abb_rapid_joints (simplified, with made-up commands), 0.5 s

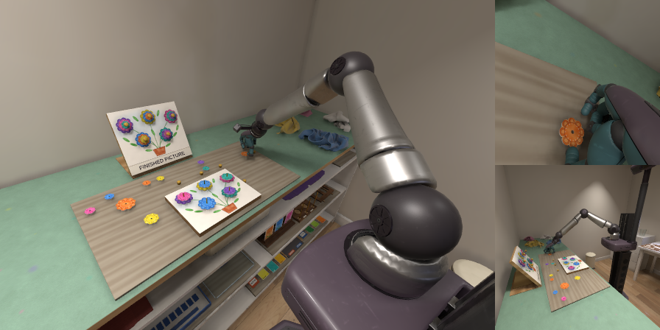R joints 26 65 25 70 -55 17 35, 734 -115 22, 0 0 -100, 99 -14 0, 30, tips 16 15 107, 16 78 107, 6 43 74, -10 40 66, -21 39 59. Torso joints 743. Base. Camera -3 366 542, 69 -47 -56, -51 -86 9
MoveAbsJ [25.7,64.5,24.9,69.9,-55.2,17.1,35.4], v10, fine, tool0;
g_MoveTo 30.2;
Set_thumb [15.8,15.4,107.1];
Set_index [16.0,77.8,107.2];
Set_middle [6.2,43.4,74.0];
Set_ring [-10.1,40.4,66.3];
Set_little [-21.1,38.6,59.2];
Set_torso [742.6];
Set_base [0.0,0.0,0.0];

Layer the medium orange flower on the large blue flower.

MoveAbsJ [24.7,65.8,23.2,69.4,-55.6,15.5,36.5], v30, fine, tool0;
g_MoveTo 30.3;
Set_thumb [15.8,15.0,106.8];
Set_index [16.0,77.9,107.2];
Set_middle [6.2,43.4,74.1];
Set_ring [-10.1,40.6,66.4];
Set_little [-20.7,38.6,58.2];
Set_base [-0.1,-0.2,0.0];
